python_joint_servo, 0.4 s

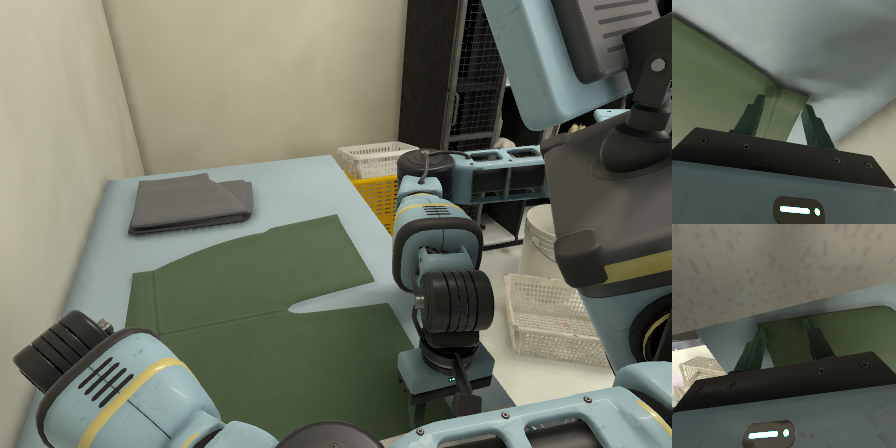R joints 118 -14 -92 97 86 -88 -13, 305 160 27, -2 2 -100, 83 56 0, 52. L joints 116 35 -84 51 -82 74 -42, 709 300 32, 19 -28 -94, 84 55 1, 52. Torso joints 331. Base. Camera 310 568 573, 28 -81 -52, -95 -32 0
right.servo_j([2.053, -0.244, -1.600, 1.694, 1.502, -1.541, -0.232])
right.gripper.move(0.052)
left.servo_j([2.031, 0.605, -1.468, 0.896, -1.439, 1.289, -0.741])
left.gripper.move(0.052)
torso.move(0.331)
base.move(0.000, 0.000, 0.000)

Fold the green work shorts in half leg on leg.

right.servo_j([2.045, -0.264, -1.628, 1.678, 1.483, -1.542, -0.225])
left.servo_j([2.015, 0.602, -1.469, 0.890, -1.442, 1.272, -0.748])
